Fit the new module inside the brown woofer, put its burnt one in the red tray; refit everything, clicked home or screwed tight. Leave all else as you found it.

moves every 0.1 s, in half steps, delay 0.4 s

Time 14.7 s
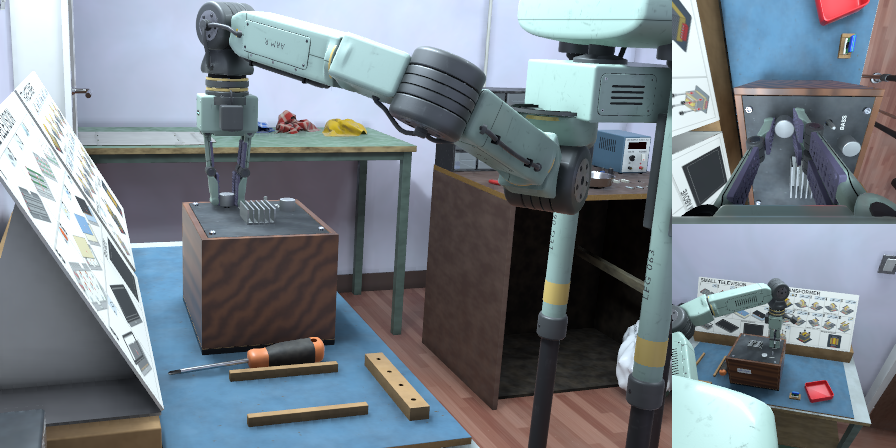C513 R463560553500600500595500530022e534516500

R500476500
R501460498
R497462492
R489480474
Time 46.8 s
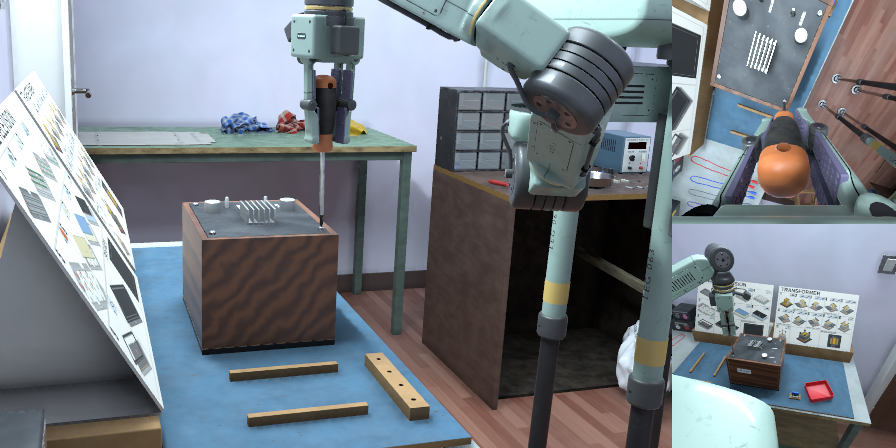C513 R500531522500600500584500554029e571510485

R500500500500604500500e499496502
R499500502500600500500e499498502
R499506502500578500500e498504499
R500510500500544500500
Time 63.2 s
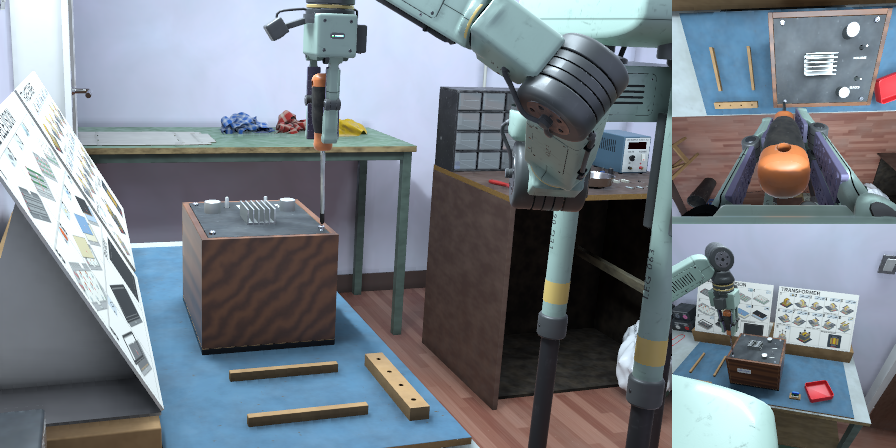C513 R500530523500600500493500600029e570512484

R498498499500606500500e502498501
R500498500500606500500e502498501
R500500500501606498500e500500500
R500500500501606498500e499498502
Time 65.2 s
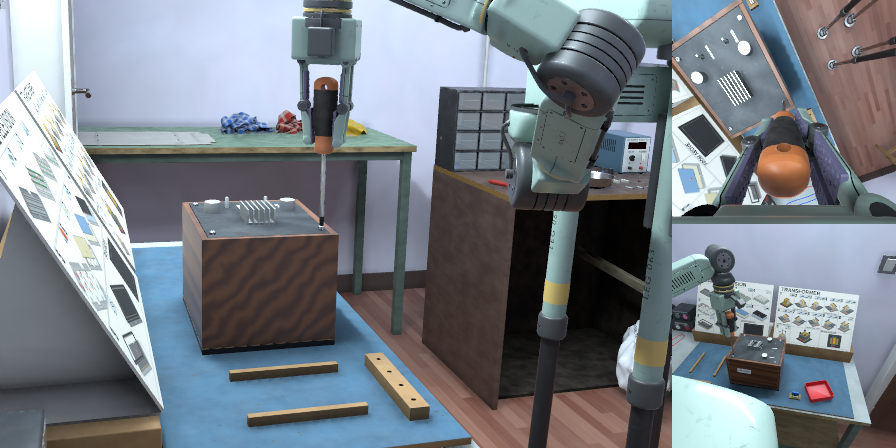C513 R499531522500600501600500492029e575505487

R500502500500388500500e502498501
R500502500500388500500e499504497
R502502501500390500500e496506498
R499502502500390500500e495506497
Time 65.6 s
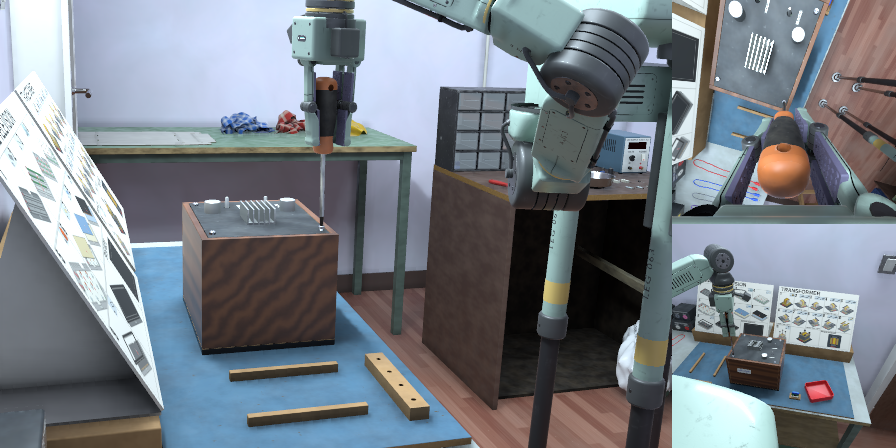C513 R500531522499600501575500567029e576505487

R499502502500390500500e496504498
R499502502500388500500e499498502
R499502502500390500500e501496503
R500502500500388500500e498500499
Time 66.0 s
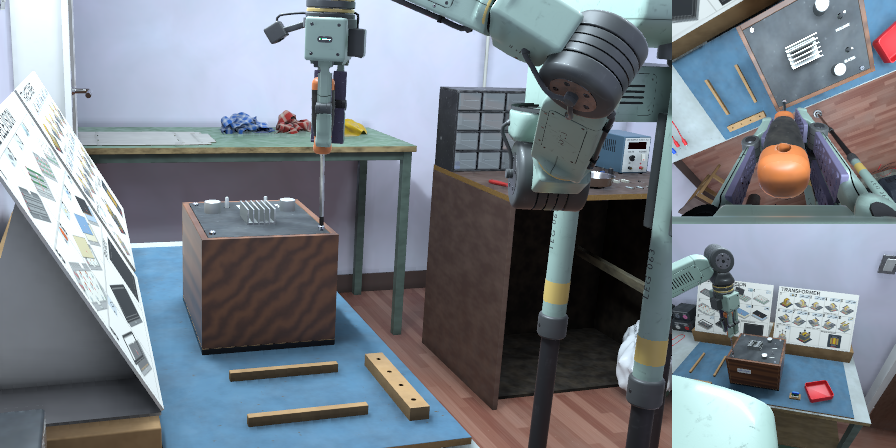C513 R500531522499600500492500600029e575505487

R500502500500390500500e496502498
R498502499500388500500e499498502
R497502501500390500500e498496504
R497502501498390499500e496500500
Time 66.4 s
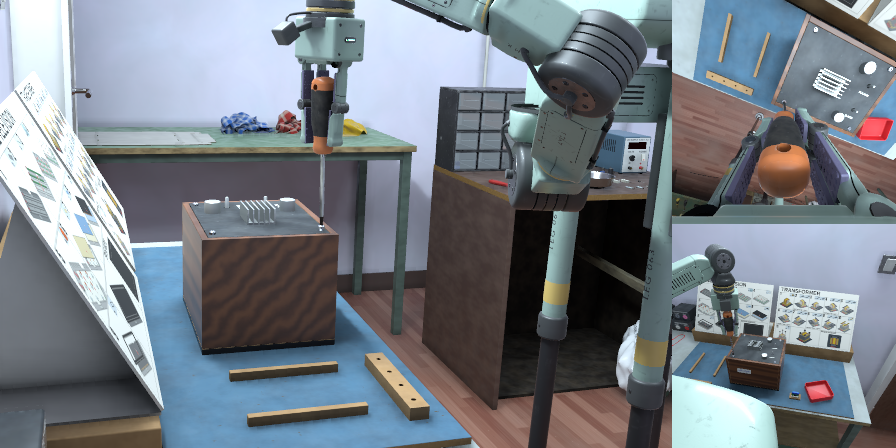C513 R500531523499600500422500562029e575505487

R498502499498392499500e499498502
R498502499500398500500e505494503
R499502497500434500500
R500502500500476500500
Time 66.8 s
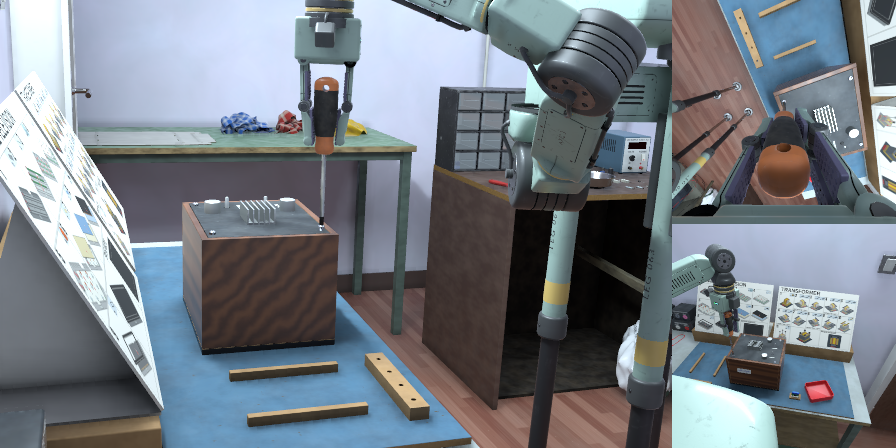C513 R500531523500600500401500485029e575505487

hold
hold
R500496500498510499500
R500492500498526499500
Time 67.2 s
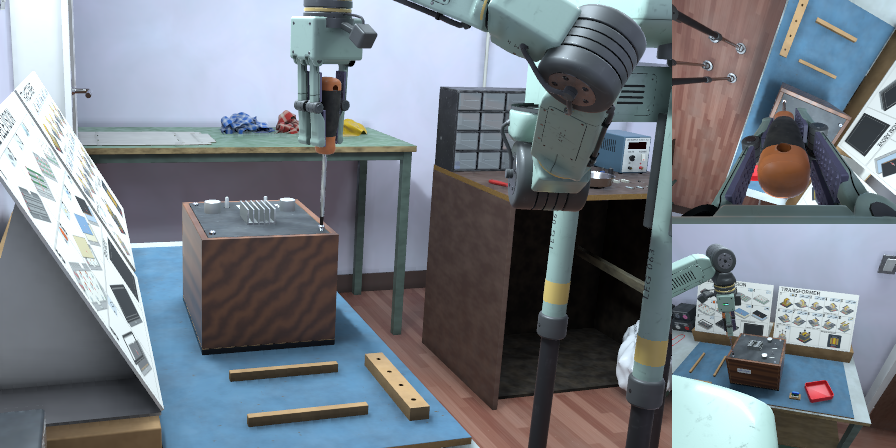C513 R499531523500600500425500434029e575503488

R500492500500558500500e476530485
R500496500500588500500e472542481
R500500500500604500500e481528488
R502500501500604500500e486520493
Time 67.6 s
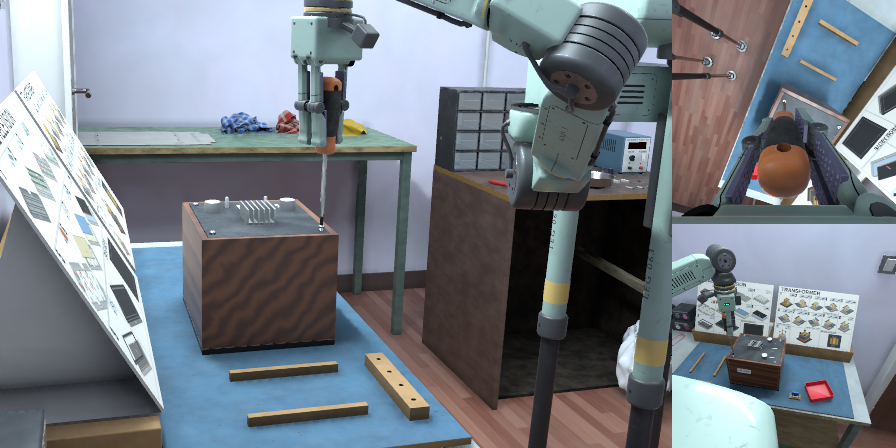C513 R499531523500600499423500436029e575504488

R502498501500606500500e490516493
R501500498500606500500e497508496
R501500498500604500500e501502498
R503500499500606500500e501504498
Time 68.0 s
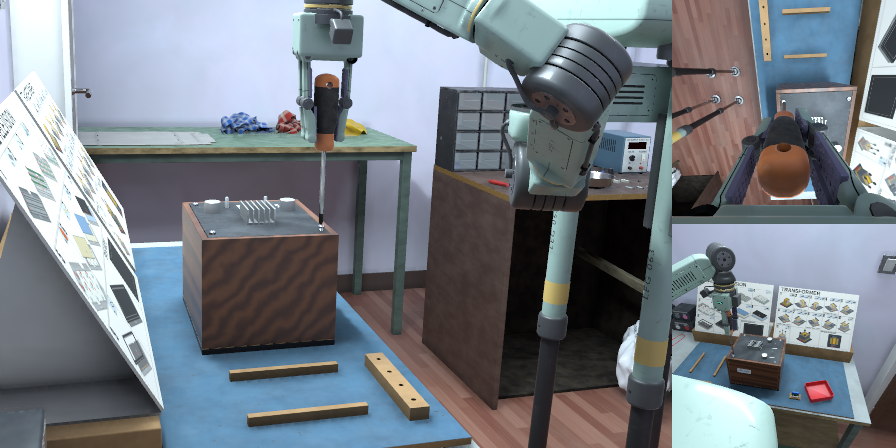C513 R499530523500600499400500495029e570510485

R501498498500608500500e500500500
R499500497500604500500e502500501
R500500500500606500500e502498501
R500500500500604500500e500500500
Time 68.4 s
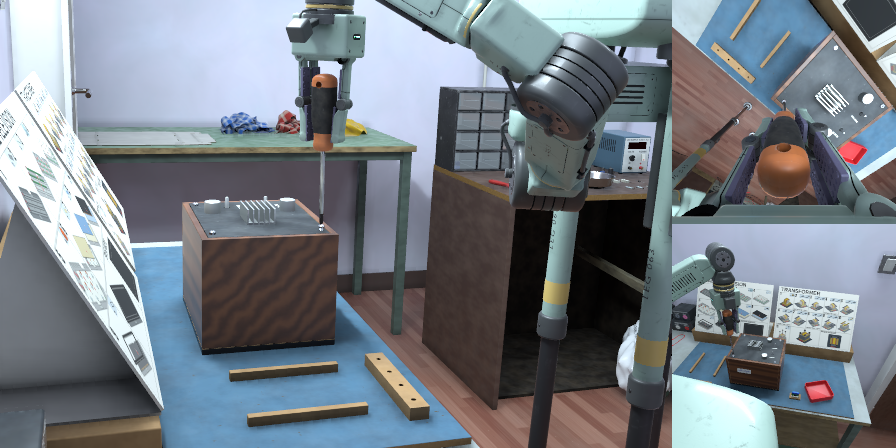C513 R500530523500600500418500558029e570512484

R500498500500606500500e500500500
R499498497500606500500e500500500
R498500499500604500500e500498500
R498500499500604500500e500498500
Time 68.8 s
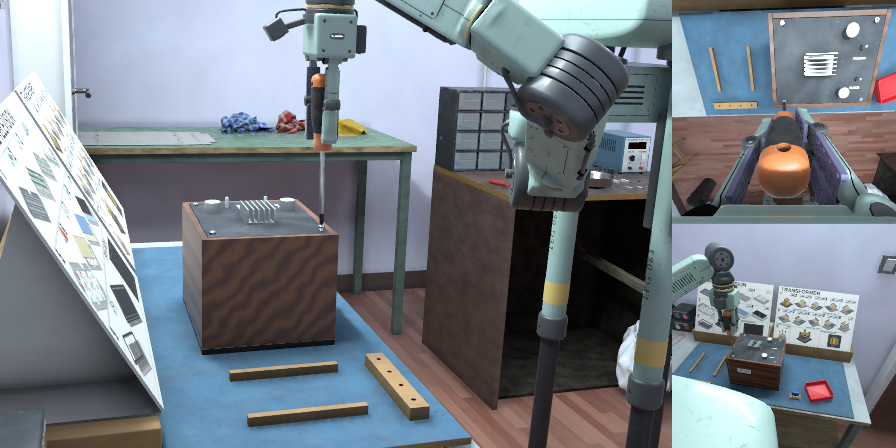C513 R500530523500600500493500600029e570512484

R500500500500606500500e500500500
R500500500500606500500e500500500
R498500499500606500500e499498502
R497498501500606500500e499498502
